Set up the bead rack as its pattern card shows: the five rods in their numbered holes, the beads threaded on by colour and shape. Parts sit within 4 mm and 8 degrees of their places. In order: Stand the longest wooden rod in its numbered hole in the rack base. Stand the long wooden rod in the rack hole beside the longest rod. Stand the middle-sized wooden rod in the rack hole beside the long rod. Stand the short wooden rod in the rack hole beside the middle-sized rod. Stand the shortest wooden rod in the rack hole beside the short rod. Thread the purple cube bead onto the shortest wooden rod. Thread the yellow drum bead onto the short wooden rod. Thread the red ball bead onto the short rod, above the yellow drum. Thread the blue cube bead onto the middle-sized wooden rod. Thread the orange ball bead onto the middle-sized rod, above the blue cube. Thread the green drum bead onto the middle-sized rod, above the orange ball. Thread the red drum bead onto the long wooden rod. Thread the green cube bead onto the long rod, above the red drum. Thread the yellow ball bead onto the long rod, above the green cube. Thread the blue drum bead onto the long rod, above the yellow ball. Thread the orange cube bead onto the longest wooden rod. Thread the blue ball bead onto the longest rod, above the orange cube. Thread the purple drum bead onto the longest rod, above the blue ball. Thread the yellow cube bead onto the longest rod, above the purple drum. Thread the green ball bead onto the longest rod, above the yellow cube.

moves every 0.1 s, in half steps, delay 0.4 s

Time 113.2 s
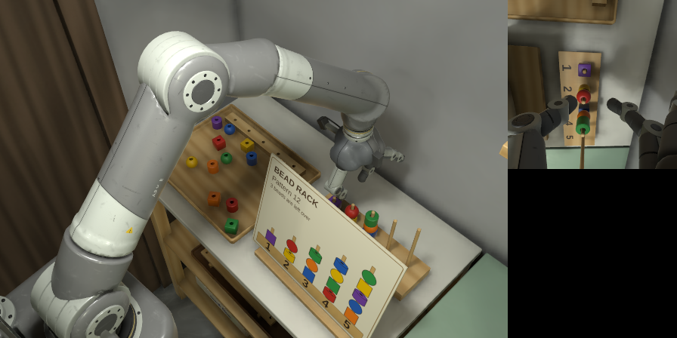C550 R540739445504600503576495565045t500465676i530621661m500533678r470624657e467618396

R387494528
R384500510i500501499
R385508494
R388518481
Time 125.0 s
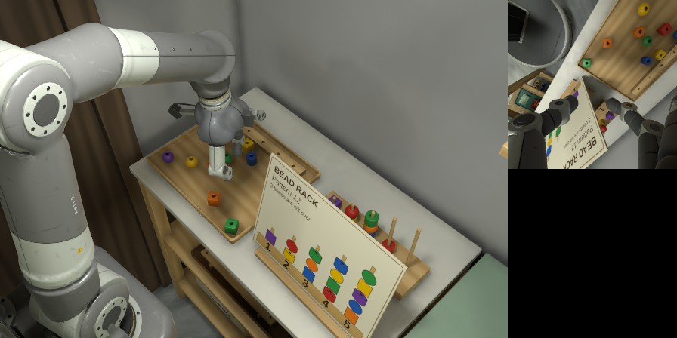C550 R476717436509600502528495596043t500466676i530622659m500532678r470624657e431594362

R501604498
R503584497
R503562500
R503544500
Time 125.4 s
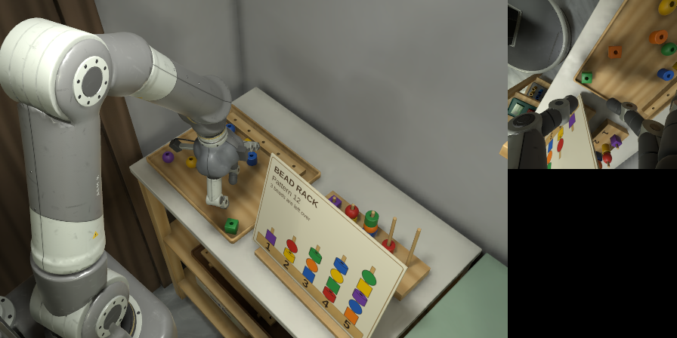C550 R474744437508600502528496596043t500466676i530622659m500532678r470624657e440599379

R503526500
R500512500
R500506500
hold
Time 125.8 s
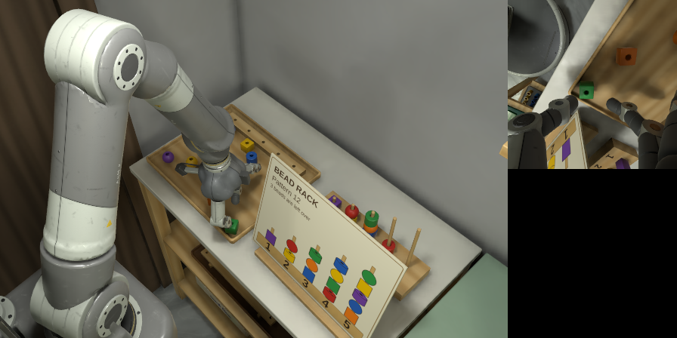C550 R474759437508600503528495596043t500466676i530622659m500532678r470624657e445605390

hold
R500498500
hold
hold
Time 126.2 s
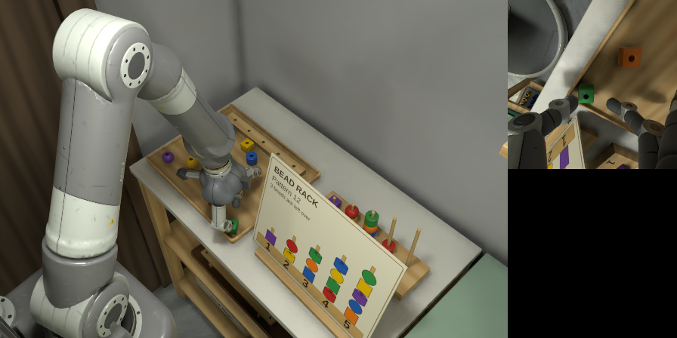C550 R474761437508600503528495596043t500466676i530622659m500532678r470624657e446606391

R500506500
R500514500500498500500
R500516500
R501514498
R502510501
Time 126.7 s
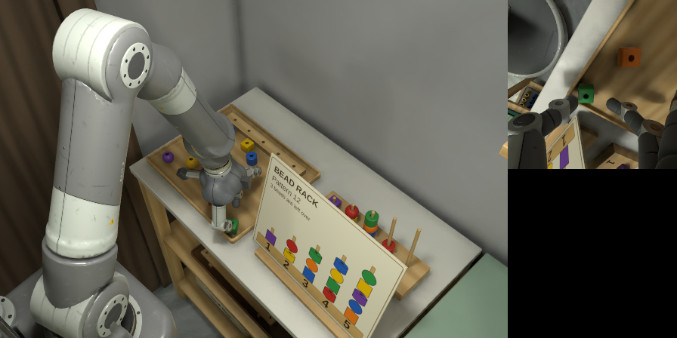C550 R474761437508600503528495596043t500466676i530622659m500532678r470624657e446606392

R502506504
R502502510
R504500514
R506500515
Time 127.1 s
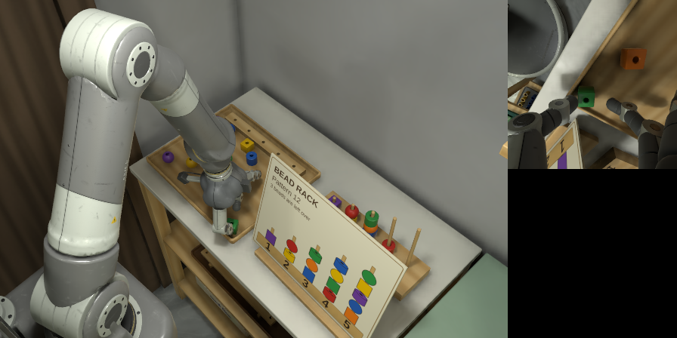C550 R474764437508600503528495596043t500466676i530622659m500532678r470624657e447608394

R504500517
R504500517
R504500517
R504500511
